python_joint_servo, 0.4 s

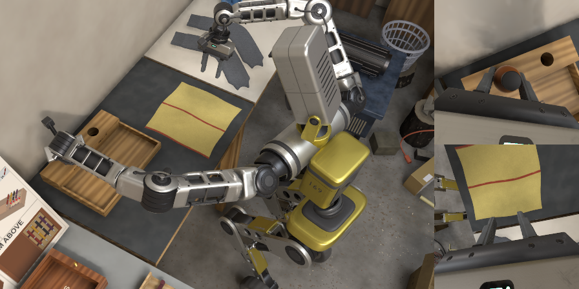R joints 133 11 -125 76 -28 74 -63, 460 -1 951, -8 28 -96, 95 30 1, 45. L joints -49 118 39 56 131 -63 -38, 553 530 893, 49 -17 -85, -33 -94 0, 47. Torso joints 227. Base. Camera -266 809 2052, 37 -45 -82, -71 -70 6
right.servo_j([2.328, 0.190, -2.179, 1.323, -0.489, 1.286, -1.095])
right.gripper.move(0.045)
left.servo_j([-0.853, 2.064, 0.674, 0.985, 2.294, -1.101, -0.663])
left.gripper.move(0.047)
torso.move(0.227)
base.move(0.000, 0.000, 0.000)

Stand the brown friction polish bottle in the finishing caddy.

right.servo_j([2.329, 0.191, -2.181, 1.320, -0.483, 1.288, -1.081])
left.servo_j([-0.856, 2.065, 0.675, 0.981, 2.297, -1.104, -0.665])
left.gripper.move(0.070)
